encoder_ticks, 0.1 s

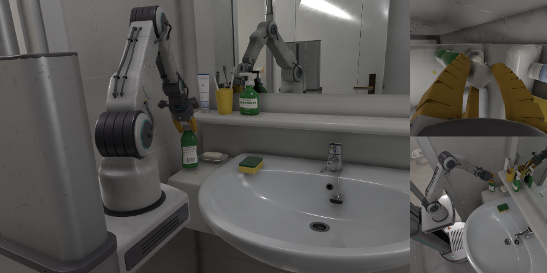R joints -19 38 106 -3 90, 606 189 1005, 61 21 -76, 72 25 64, 41. Torso joints 540. Camera -438 -497 1308, 83 49 -27, 49 -87 -6
1832,2476,3250,2008,3074,41,540

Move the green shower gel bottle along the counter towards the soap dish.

1831,2488,3251,1995,3074,27,540
